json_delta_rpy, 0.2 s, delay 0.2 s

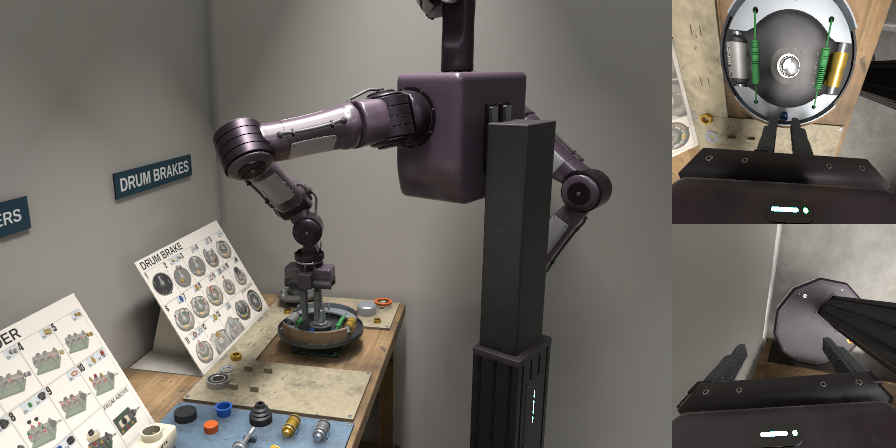R 26 -233 727, 0 -1 -100, -71 71 -1, 110. L 269 263 967, 0 0 -100, -88 -48 0, 19. Base. Camera -675 1167 1502, 67 -70 -24, -73 -68 -2

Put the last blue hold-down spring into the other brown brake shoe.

{"left": {"position": {"x": 26.7, "y": -34.1, "z": 7.2}, "rotation": {"roll": -0.2, "pitch": -0.2, "yaw": -0.1}, "grip": 0.26}}
